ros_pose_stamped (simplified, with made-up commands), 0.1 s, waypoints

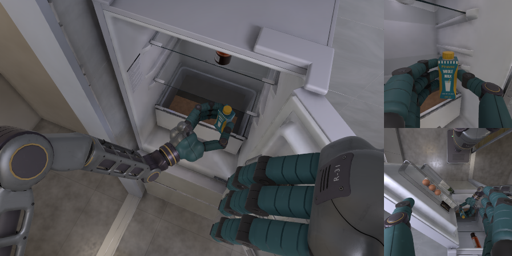R 498 -243 1765, 0 0 -100, 0 100 0, 202, tips 0 -119 232, 37 116 235, 0 116 235, -37 116 235. L 934 -55 1268, 86 -52 -1, -52 -86 0, 48, tips 0 39 232, 37 -37 235, 0 -37 235, -37 -37 235. Camera 404 -85 2126, 46 13 -88, 37 -93 6
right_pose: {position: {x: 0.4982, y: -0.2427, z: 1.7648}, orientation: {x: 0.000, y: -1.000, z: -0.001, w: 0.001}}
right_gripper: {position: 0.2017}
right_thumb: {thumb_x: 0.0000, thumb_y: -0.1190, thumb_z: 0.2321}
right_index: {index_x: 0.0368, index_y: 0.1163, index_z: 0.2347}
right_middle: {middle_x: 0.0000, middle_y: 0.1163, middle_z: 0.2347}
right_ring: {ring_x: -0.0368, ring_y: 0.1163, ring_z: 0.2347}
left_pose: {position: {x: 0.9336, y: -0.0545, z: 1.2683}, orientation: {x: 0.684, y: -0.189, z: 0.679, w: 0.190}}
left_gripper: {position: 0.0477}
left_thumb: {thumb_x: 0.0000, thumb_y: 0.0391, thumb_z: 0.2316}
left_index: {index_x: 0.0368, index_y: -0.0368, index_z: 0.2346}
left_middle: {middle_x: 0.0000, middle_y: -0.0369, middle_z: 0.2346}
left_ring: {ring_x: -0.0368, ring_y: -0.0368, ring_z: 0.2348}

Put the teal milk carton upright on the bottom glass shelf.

right_pose: {position: {x: 0.4965, y: -0.2428, z: 1.7654}, orientation: {x: 0.000, y: -1.000, z: 0.000, w: 0.000}}
left_pose: {position: {x: 0.9283, y: -0.0538, z: 1.1790}, orientation: {x: 0.686, y: -0.188, z: 0.676, w: 0.191}}
left_gripper: {position: 0.0335}
left_thumb: {thumb_x: 0.0000, thumb_y: 0.0308, thumb_z: 0.2294}
left_index: {index_x: 0.0369, index_y: -0.0331, index_z: 0.2336}
left_middle: {middle_x: 0.0000, middle_y: -0.0333, middle_z: 0.2336}
left_ring: {ring_x: -0.0369, ring_y: -0.0314, ring_z: 0.2337}
